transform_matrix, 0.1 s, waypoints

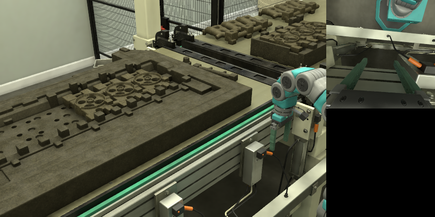R 369 -136 68, 0 0 -100, 0 100 0, 80. Camera -281 972 917, 68 -55 -49, -65 -76 -5
matrix: -1.000 0.000 0.001 0.369 0.000 1.000 -0.001 -0.136 -0.001 -0.001 -1.000 0.068; gripper: 0.080

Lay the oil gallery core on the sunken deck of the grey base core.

matrix: -1.000 0.000 0.000 0.368 0.000 1.000 0.000 -0.136 0.000 0.000 -1.000 0.098
